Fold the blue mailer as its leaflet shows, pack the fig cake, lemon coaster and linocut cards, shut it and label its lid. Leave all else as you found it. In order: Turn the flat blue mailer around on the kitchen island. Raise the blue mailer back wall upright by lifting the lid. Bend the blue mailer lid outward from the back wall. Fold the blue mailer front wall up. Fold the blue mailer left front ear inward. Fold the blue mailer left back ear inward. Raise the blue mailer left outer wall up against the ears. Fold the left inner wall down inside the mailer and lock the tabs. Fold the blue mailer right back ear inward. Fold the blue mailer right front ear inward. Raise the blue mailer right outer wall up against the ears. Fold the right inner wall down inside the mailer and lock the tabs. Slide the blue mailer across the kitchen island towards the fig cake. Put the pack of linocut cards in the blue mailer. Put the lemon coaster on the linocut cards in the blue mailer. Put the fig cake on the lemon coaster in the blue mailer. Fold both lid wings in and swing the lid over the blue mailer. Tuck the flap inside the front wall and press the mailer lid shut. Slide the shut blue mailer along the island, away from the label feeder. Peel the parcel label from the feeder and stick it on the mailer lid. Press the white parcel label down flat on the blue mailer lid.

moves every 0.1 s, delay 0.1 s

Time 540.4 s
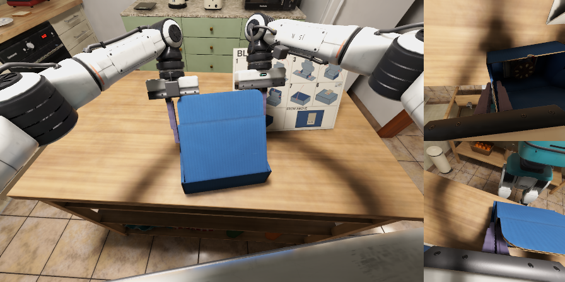C552 R533599337508585448401499483002e574535314 L475600329508586450599499514016e433542297 E491552

L499488508
L498477513
L497476513499494499500
L492485509498478497500
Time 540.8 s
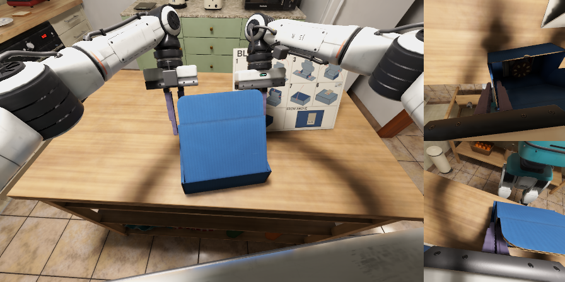C552 R532599337508585448401499483002e574535314 L474592333510586450598499518016e439537297 E491552

L487493504496465496500
L485497501492460494500e432500489
L487498499489460493500e437498485
L487498498486461493500
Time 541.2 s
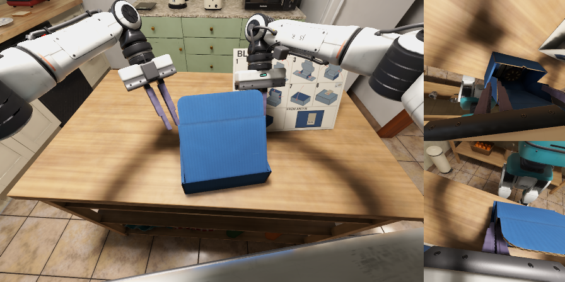C552 R533599337508585448401499483002e574535314 L468590334543579457573497568016e413538293 E491552

L487499497483463492540
L488500495481464491540
L490501492479466490540
L493503490476468489540e461520466
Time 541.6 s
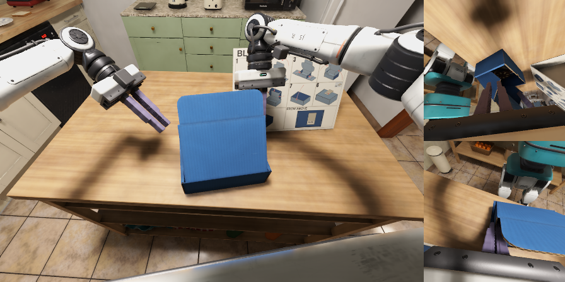C552 R533599337508585448401499483002e574535314 L463589332574561470527514595016e391547280 E491552

L498505490474471487540e468519466
L505507491473473486540e476527467
L509507492472475485540e484538467
L511506494470477483538e492545467
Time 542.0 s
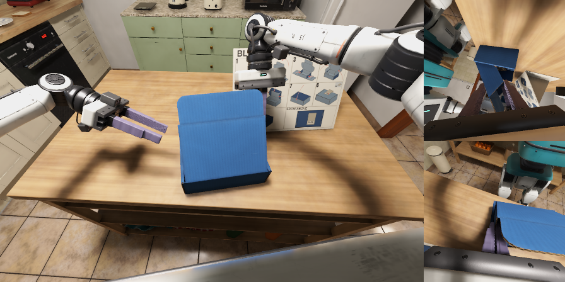C552 R533599337508585448401499483002e574535314 L465592327593534487494551586062e380559265 E491552

L516507496474482485500e500543473
L529508498486491492500e509533488
L536507499
L529506500
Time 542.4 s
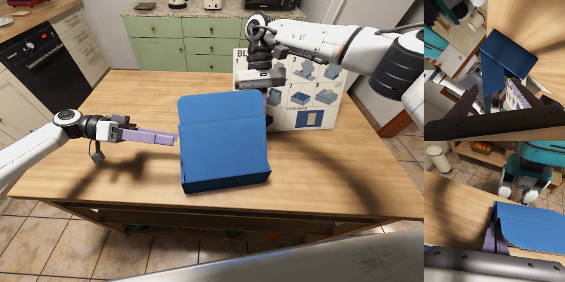C552 R533599337508585448401499483002e574535314 L476595326598518497489571569094e382573259 E491552

L517506500501500500473
L507504501
L502502502
hold
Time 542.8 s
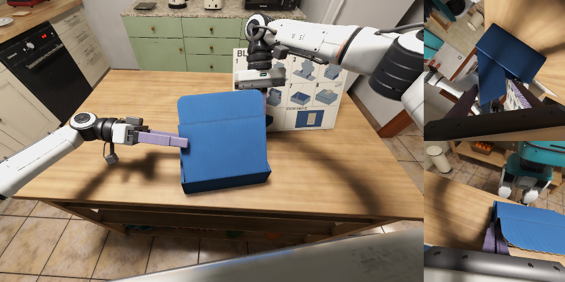C552 R533599337508585448401499483002e574535314 L480596327598518497489571570088e384575260 E491552

L500501501
L499505503
hold
L499505502500499501496
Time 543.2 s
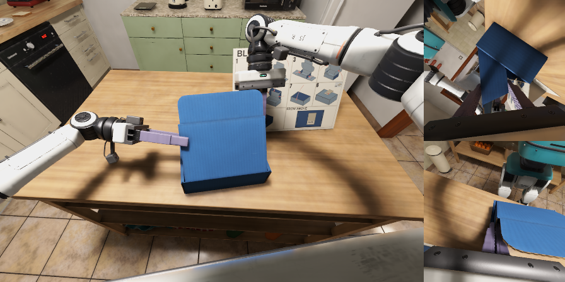C552 R533599337507585448401499484002e574535314 L481596326598518496490571570070e385575261 E491552

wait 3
R499503502503500500514
hold
L499504502
hold
R499503501
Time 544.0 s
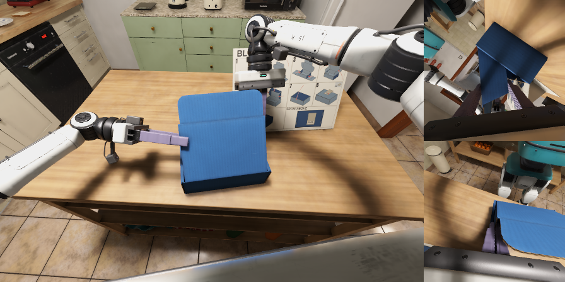C552 R532600338507585448401499484014e574535314 L480596327598517496490571570070e385575261 E491552

hold
R500494504
R498479514
R503470517504503499500
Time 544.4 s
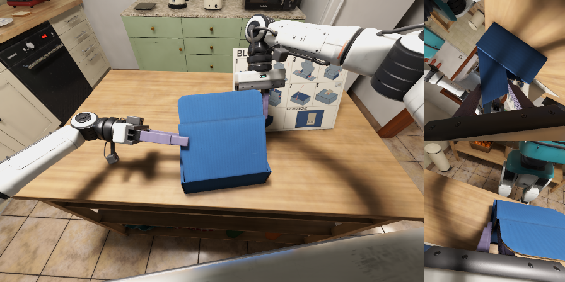C552 R532598339507586450401499484016e573533314 L480596327598517496490571570070e385575261 E491552

R519476510512512496500e530471489
R533484499519520494500e558468478
R534483489521524494500
R526478482521525496500
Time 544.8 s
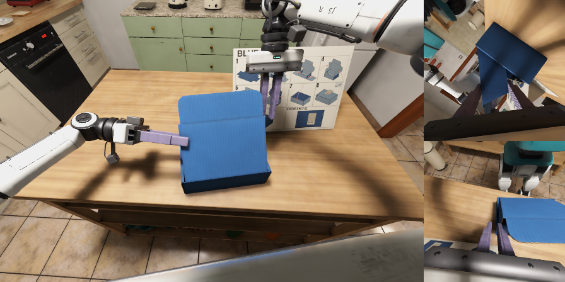C552 R542587342504595468400507506016e593521306 L480596327598517496490571569070e385575261 E491552

R513474477521525499500 L499503501
R499474474521525500540
R483479477520526502540
R470485482519526504540
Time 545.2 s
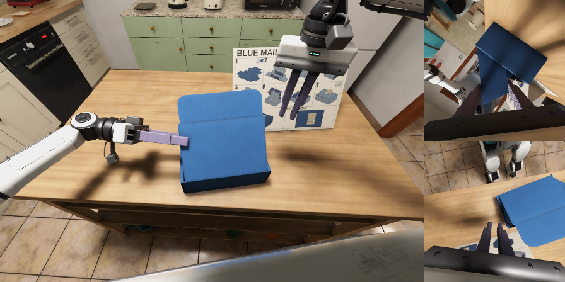C552 R545576332500600501411499545019e610515292 L480596327598517496490571569070e385575261 E491552

R463492487519525506540
R459498493519525509540e487484505
R459502498519525512540
R460506501519525513500
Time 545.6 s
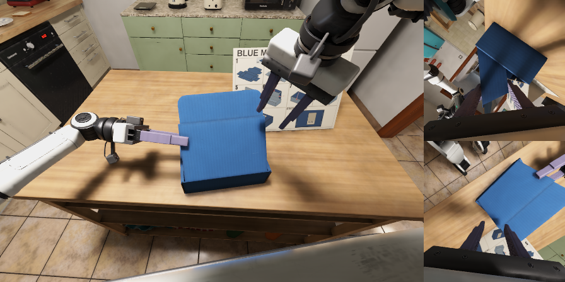C552 R529573327495594532435472571056e605509293 L480596327598517496490571570070e385575261 E491552

R460508504518524515500
R460510506518522517500
R461513508518521519500
R466513509516518518500
